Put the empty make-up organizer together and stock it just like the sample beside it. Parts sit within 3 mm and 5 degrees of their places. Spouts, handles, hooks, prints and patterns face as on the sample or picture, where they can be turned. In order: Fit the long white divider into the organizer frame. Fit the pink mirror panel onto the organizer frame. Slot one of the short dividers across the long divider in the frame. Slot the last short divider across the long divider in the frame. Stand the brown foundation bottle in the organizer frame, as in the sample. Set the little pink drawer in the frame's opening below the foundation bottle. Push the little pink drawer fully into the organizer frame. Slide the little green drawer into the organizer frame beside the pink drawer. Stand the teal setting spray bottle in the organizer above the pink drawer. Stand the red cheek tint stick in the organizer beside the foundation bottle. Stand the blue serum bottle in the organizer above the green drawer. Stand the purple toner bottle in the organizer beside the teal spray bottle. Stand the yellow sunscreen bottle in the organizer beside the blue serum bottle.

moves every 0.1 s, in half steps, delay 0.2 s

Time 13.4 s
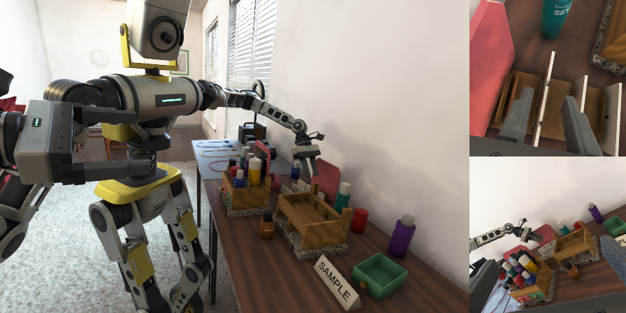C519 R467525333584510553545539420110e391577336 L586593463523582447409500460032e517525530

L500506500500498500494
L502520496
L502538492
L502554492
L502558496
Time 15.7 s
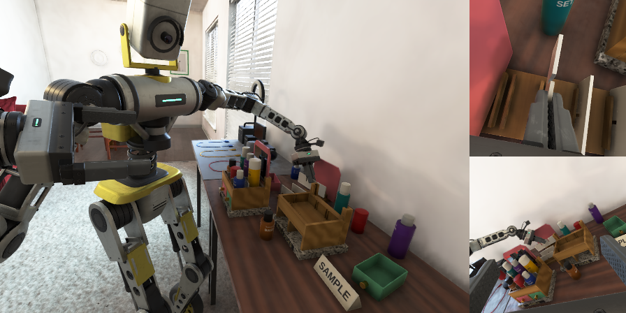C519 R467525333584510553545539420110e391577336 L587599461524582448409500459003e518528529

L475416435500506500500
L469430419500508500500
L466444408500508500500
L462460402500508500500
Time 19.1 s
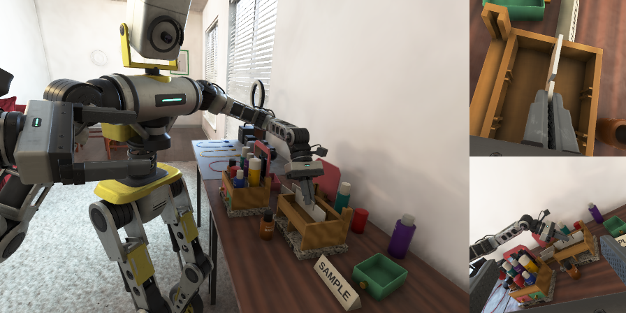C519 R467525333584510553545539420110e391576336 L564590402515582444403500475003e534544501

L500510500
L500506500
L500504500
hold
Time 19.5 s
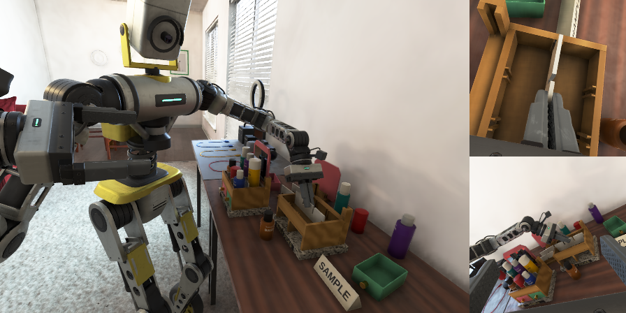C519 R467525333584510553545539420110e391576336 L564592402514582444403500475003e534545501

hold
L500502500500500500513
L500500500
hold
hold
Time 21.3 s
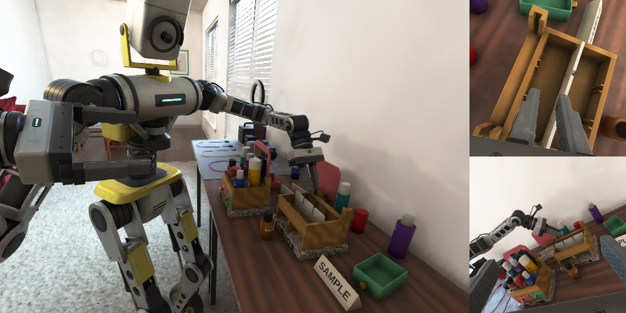C519 R467525333584510553545539420110e391576336 L568581410522584450409500460019e534539506

L519494528507462504500e505490498
L519494528505462503500
L519494530504462505504
L517496529506462505500
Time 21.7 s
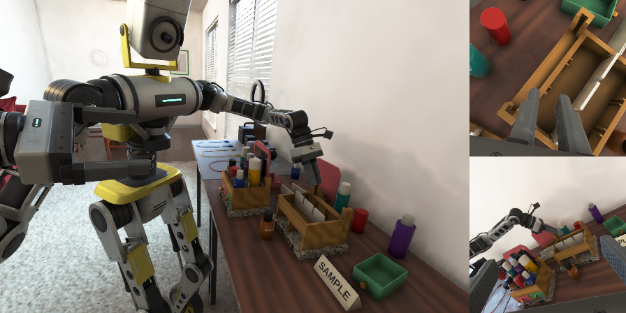C519 R467525333584510553545539420110e391577336 L573580417533587464426500433019e534538506

L517496529505462507500
L517496529504462506500
L516496531504462506500
L517496529504462506500
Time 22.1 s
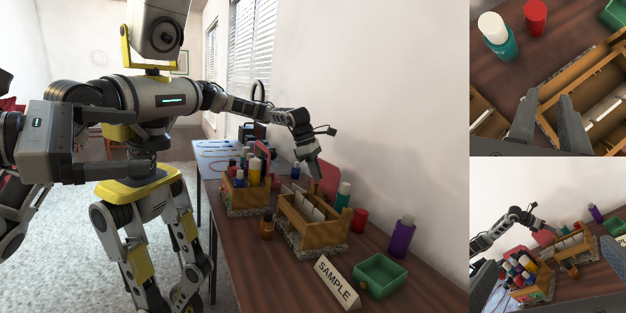C519 R467525333584510553545539420110e391577336 L576578423538590477448500415023e535537505

L517496529504462506500
L515496528504462506500
L515496528501462507504
L515496528501462507500
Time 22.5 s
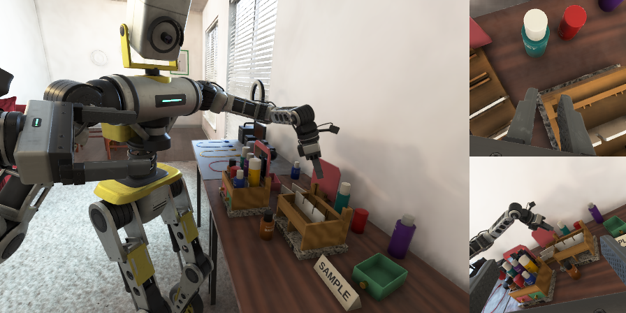C519 R467525333584510553545539420110e391577336 L580578430539592490474500404023e536537504

L515496528501462507500
L513494527501462507500
L513496527501462507500
L515496528499462506500
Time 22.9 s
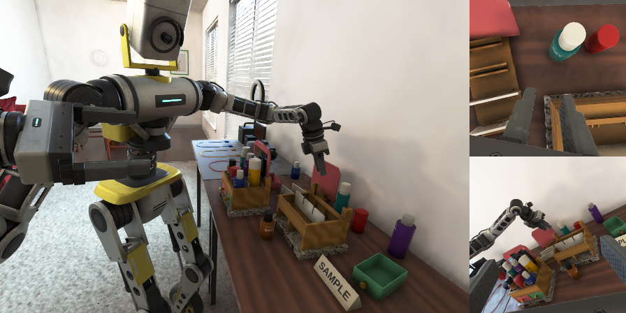C519 R467525333584510553545539420110e391577336 L582577435535594500498500400027e537537502

L515496528499462506500
L513496527498462508500
L511496526496462507505
L513496527497462505500
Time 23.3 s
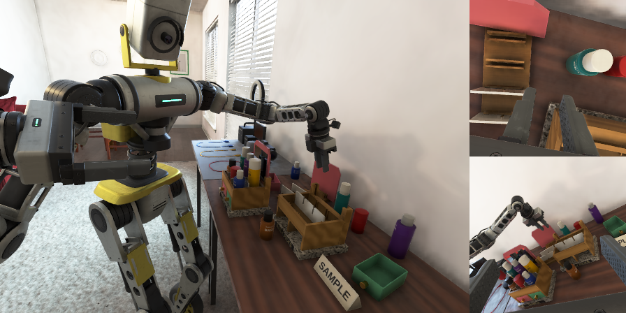C519 R467525333584510553545539420110e391577336 L585576441529595509527500404027e538536500

L513496527497462505500
L514496525496462507500
L514496525496462507500
L514496525495462504500
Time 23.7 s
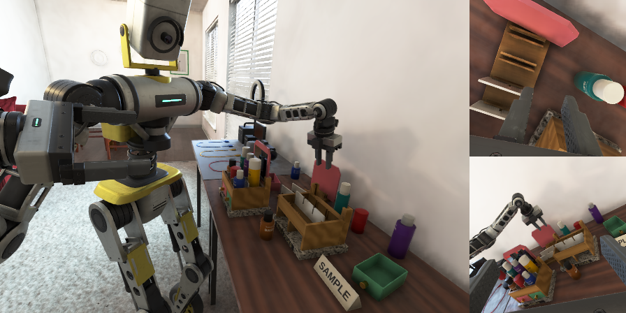C519 R467525333584510553545539420110e391577336 L589575447520597514556500417032e538536499

L512496524495462504500
L512496524495462504500
L514496525494462504500
L514496525494462504500
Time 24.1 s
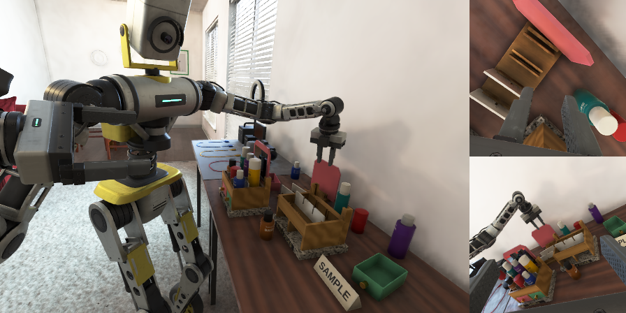C519 R467525333584510553545539420110e391577336 L591574453512598515577500436032e539536498

L514496525494462504500
L513496522494462504500
L516496522495462502500
L516494522493462501500
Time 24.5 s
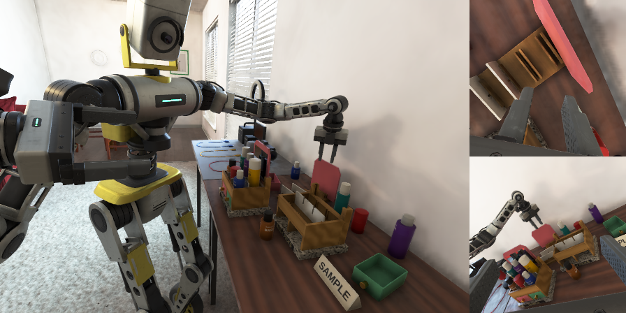C519 R467525333584510553545539420110e391577336 L594573458505599513592500460032e539535498

L515496523493462501500
L514496525493462501500
L515496523493462501500
L515496523494462499500
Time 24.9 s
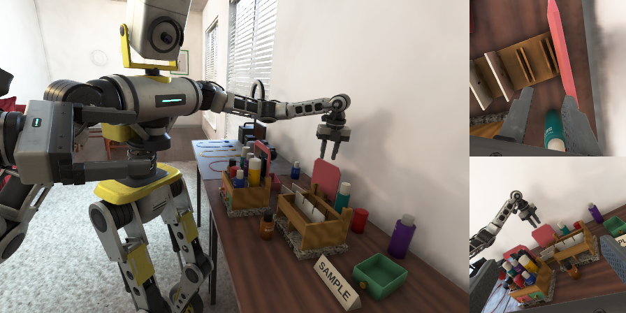C519 R467525333584510553545539420110e391577336 L598572463501600508599500488032e539534498

L516494522494462499500
L516494522494464499500
L515496519494468499500
L511498514496478498500
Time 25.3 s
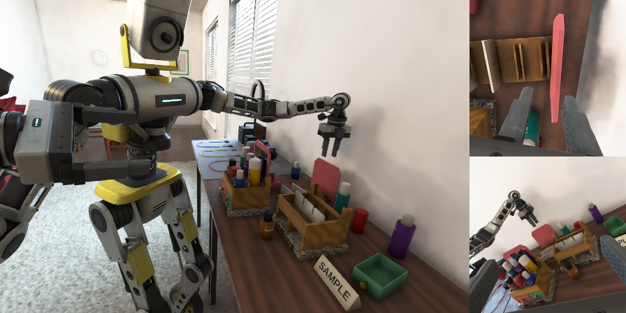C519 R467525333584510553545539420110e391577336 L600571467499600504599500513032e539534498

L506498510498486499500
hold
hold
hold
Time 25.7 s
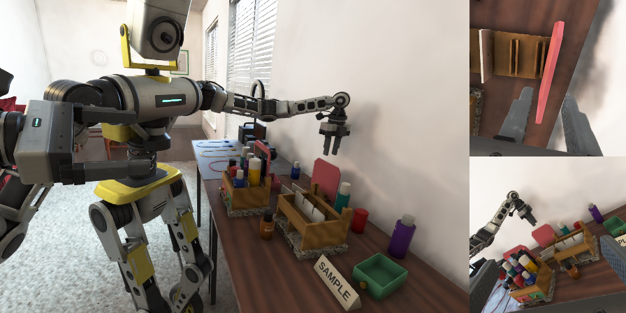C519 R467525333584510553545539420110e391577336 L603571470500600500595500531032e539533499

L499508502500500500497
L499520502500500500494
L500538504
L500550504
L498550504
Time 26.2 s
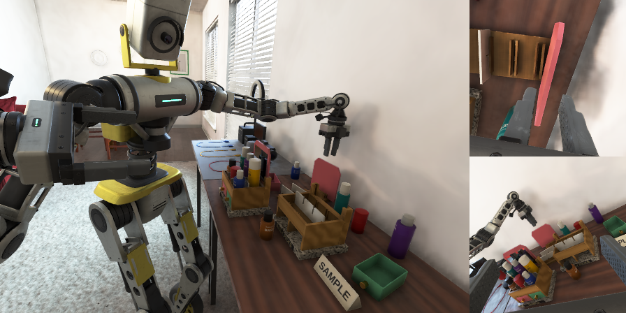C519 R467525333584510553545539420110e391577336 L603573471500600500595500531026e539534499

L499542502498500499500
L500532500
L500524500
L498514499
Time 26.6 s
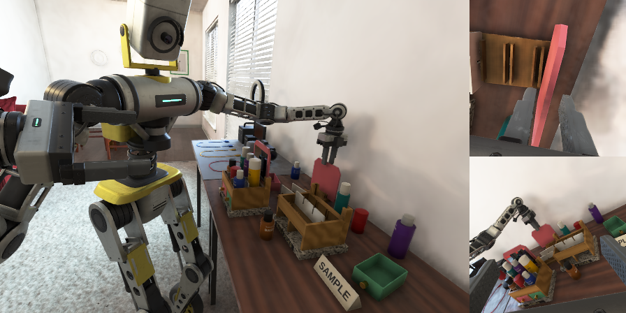C519 R467525333584510553545539420110e391577336 L603583471500600500595500531026e537537500

hold
hold
L500500500500500500474
hold
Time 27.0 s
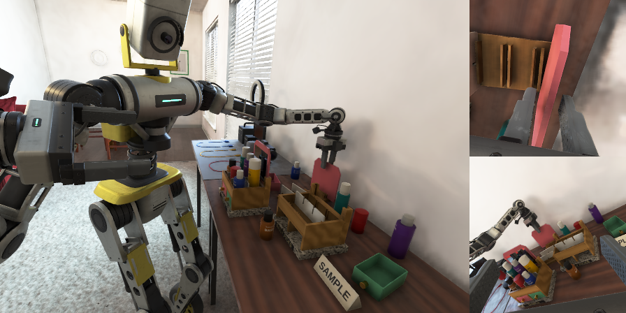C519 R467525333584510553545539420110e391577336 L602586471500600500595500531026e537539501

hold
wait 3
L500488500
L500474500
L500456500
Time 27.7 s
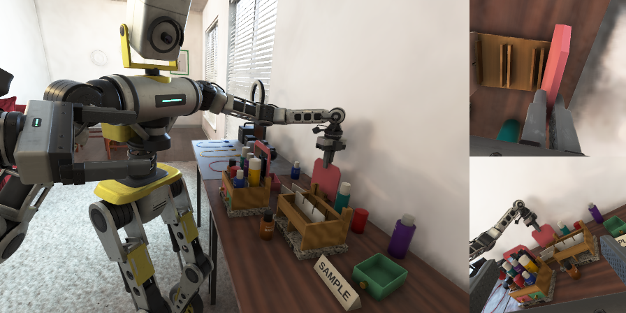C519 R467525333584510553545539420110e391577336 L602586471500600500595500531006e537539501

L499444497500502500500
L497432487500510500500
L492430476500518500500
L489444469500528500500
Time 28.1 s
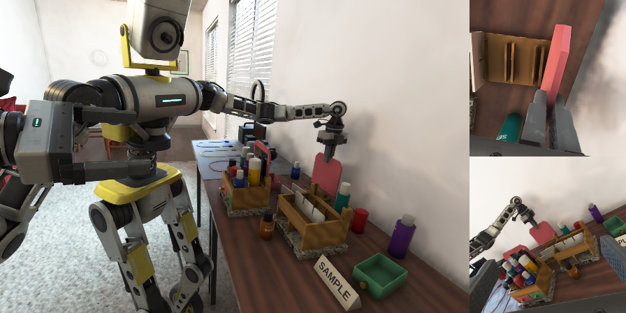C519 R467525333584510553545539420110e391577336 L602578471500600500595500530006e538536501

L489464469500536500500
L491476473500538500500
L492480476500538500500
L492480476500538500500e503478499
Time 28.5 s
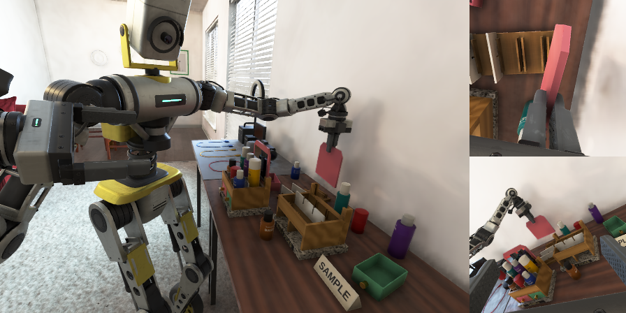C519 R467525333584510553545539420110e391577336 L601567466500600500599500515006e539532498

L491482478500538500500
L491482478498536499500
L492484476500536500500e505480496
L492482476500538500500
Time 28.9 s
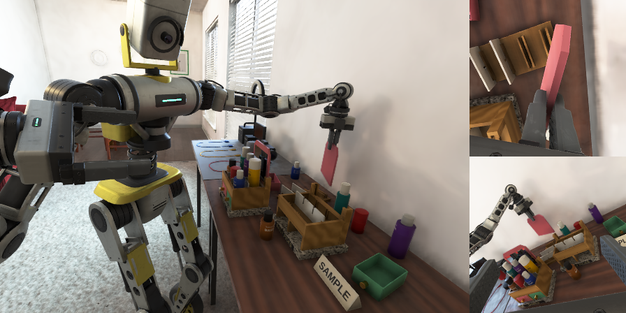C519 R467525333584510553545539420110e391577336 L599562461500600500599500486006e540528497

L492482476500538500500
L490484475500538500500e505486491
L491484473500538500500e505482491
L490484475500536500500e505484491
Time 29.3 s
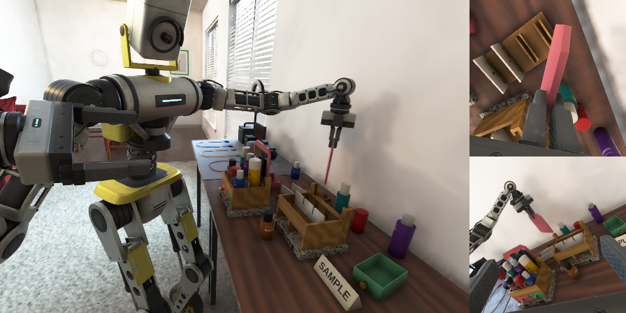C519 R467525333584510553545539420110e391577336 L597558456500600500590500456006e541525496

L490486475500536500500e505482491
L490484475500538500500e505480491
L489484472500538500500
L491486473500538500500
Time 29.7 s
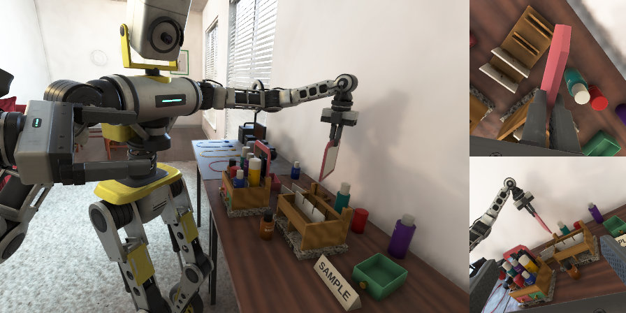C519 R467525333584510553545539420110e391577336 L595555450500600500575500433006e542522494

L491486473499538502500e504486488
Re501498503 L490488475499536502500e503480490
L491486473500536500500
L489488472500538500500
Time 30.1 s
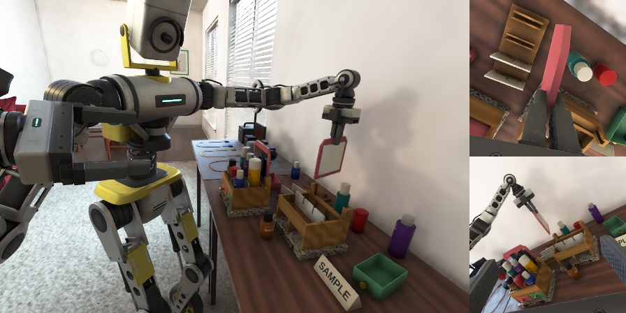C519 R467525333584510553545539420110e391577336 L593552444500600500553500415006e543519491

L489486472498538499500
L491488473498538499500e501486489
L491488473500538500500e504478484
L491488473500538500500
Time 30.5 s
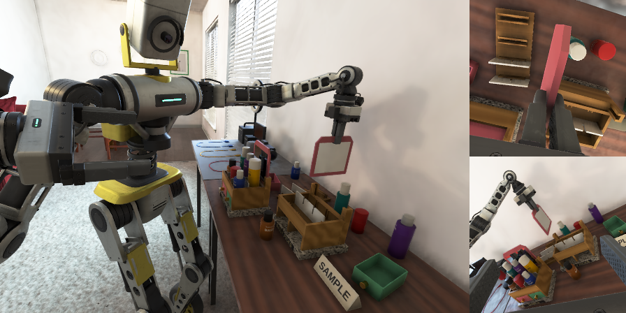C519 R467525333584510553545539420110e391577336 L591550439499600500531500405006e544516489

L489488472500536500500
L489490472500536500500
L489490472500538500500
L489490472500538500500e503482481
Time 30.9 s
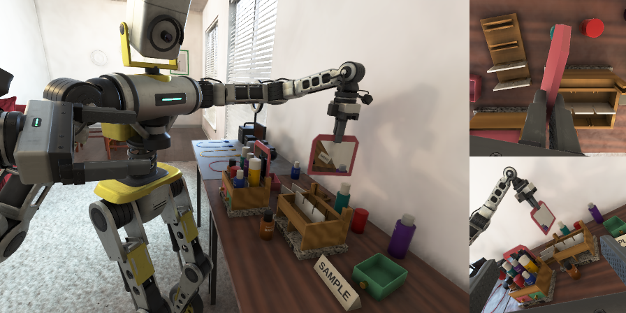C519 R467525333584510553545539420110e391576337 L589548433500600500503500400006e544513485

L489492472500538500500e498480486
L490492470500538500500
L490492470500538500500
L490492470500536500500
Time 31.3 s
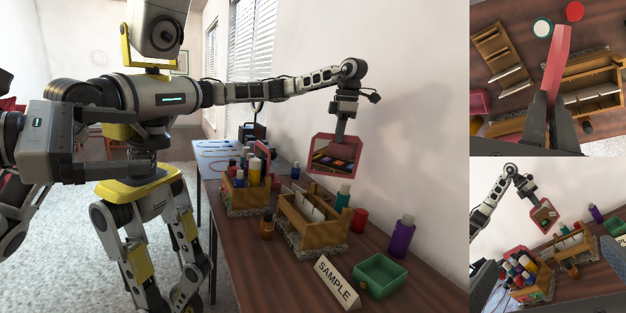C519 R467525333584510553545539420110e391577336 L587546427500600500471500404006e545510482

L489496472500536500500
L489496472500538500500
L489498469500538500500
L489500469500538500500
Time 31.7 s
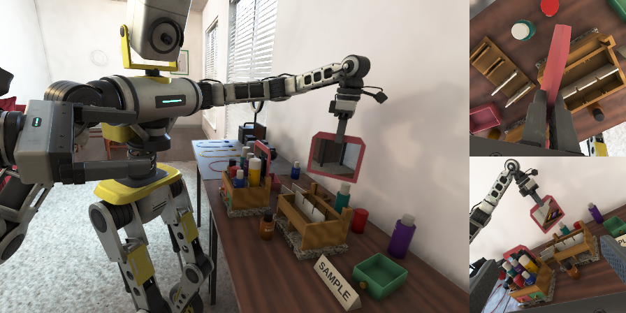C519 R467525333584510553545539420110e391577335 L585545420500600500446500416006e545509477

L490502470500538500500
L491506473500536500500
L490512475500536500500
L491518478500538500500
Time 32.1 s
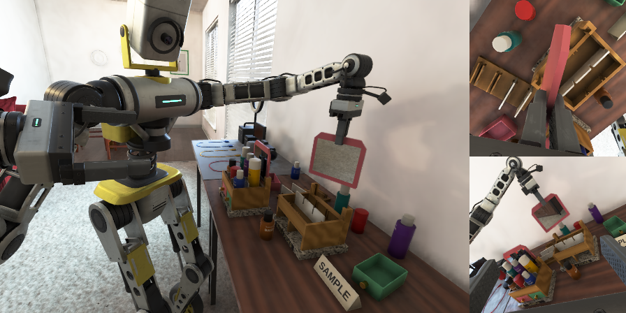C519 R467525333584510553545539420110e391577335 L583545414500600501425500434006e545509472

L492520480500538500500
L496522487500534500500
L497522492500530500500
L499516497500522500500
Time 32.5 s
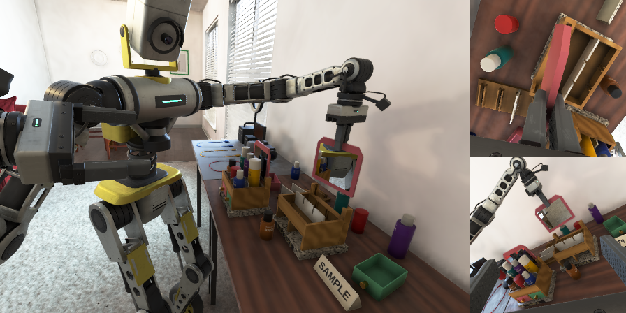C519 R467525333584510553545539420110e391577335 L581548409500600501411500455006e545510469

L499510497500514500500
L500504500
L500502500500502500500
hold
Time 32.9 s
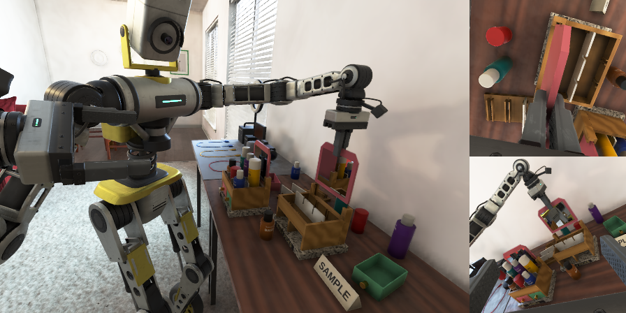C519 R467525333584510553545539420110e391577335 L581552408500600501404500474006e545512469

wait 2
L500502500
L500506500
L500510500
L500510500
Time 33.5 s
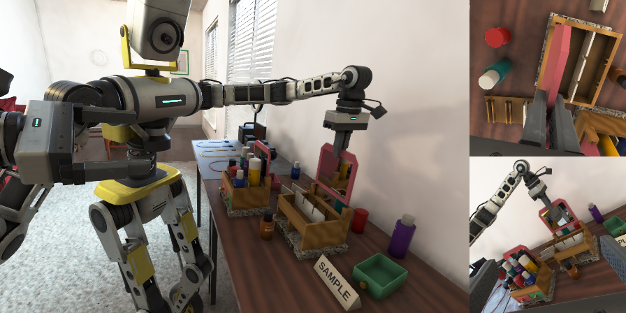C519 R467525333584510553545539420110e391577335 L581552408500600501403500475006e545512469

L500510500
L500510500
L500516500497500501500
L502520501497500501500
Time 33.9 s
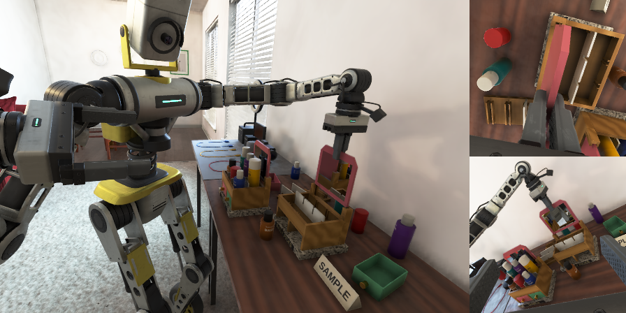C519 R467525333584510553545539420110e391577335 L581554408500600501403500475006e545513469

L502500501500500500500
L502500501497500501500
hold
hold
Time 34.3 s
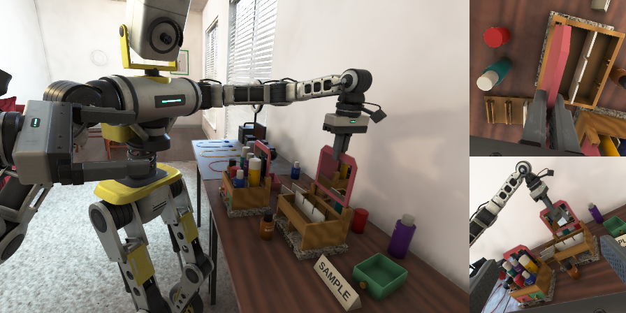C519 R467525333584510553545539420110e391577336 L580554408500600502403500475006e545513468

hold
hold
hold
L498498499
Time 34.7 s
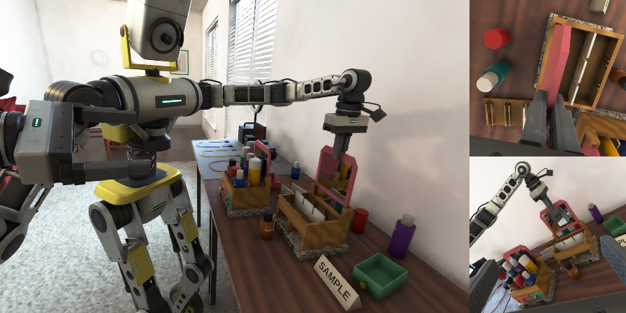C519 R467525333584510553545539420110e391577335 L581554408500600500403500475006e545513469

hold
L499502497
L499506497
L500510500
L500510500
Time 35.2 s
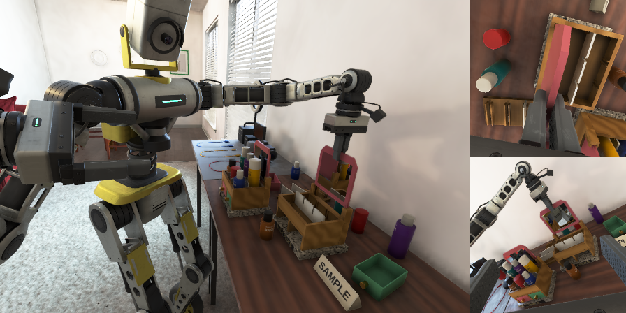C519 R467525333584510553545539420110e391577335 L581555407500600500403500475006e545513469

L500510500
L500508500
L499508502
L499510502
